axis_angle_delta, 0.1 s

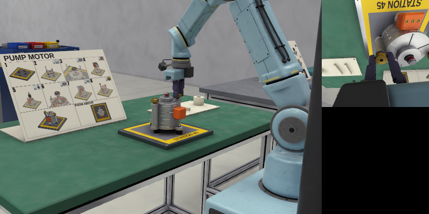R 521 -82 138, -1 0 -100, -16 99 0, 24. Camera -304 899 382, 66 -71 -23, -73 -69 2

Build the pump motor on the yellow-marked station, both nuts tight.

position: -0.4 0.1 -0.1; rotation: -0.01 -0.01 -1.00 21.5; gripper: 0.0
